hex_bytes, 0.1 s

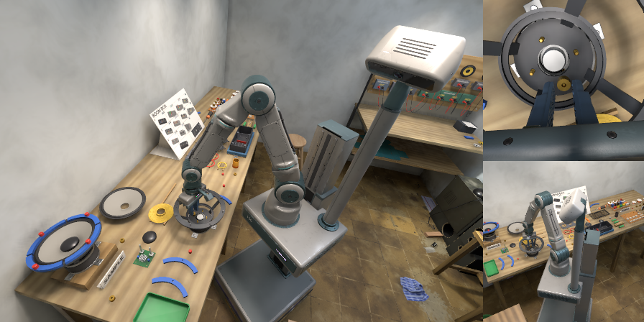R -124 766 617, 0 100 0, -54 0 -84, 20. Base. Camera 848, 6 62 79, 99 -10 0

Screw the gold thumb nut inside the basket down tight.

80480086B8088007DFD25800800800
